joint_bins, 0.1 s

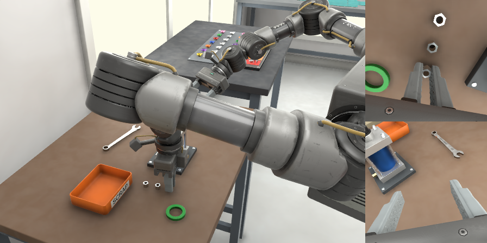R joints 98 35 -118 96 -7 15 -94, 617 -62 101, 22 83 -50, 97 -26 0, 70. L joints 112 32 -124 118 -62 6 16, 463 244 21, -1 0 -100, 40 -92 0, 12. Torso joints 638. Base. Camera -3 776 658, 53 -67 -53, -78 -62 0

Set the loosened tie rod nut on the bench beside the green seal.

128 128 128 128 128 128 128 162 127 128 128 127 128 128 127 0 128 128 128 128
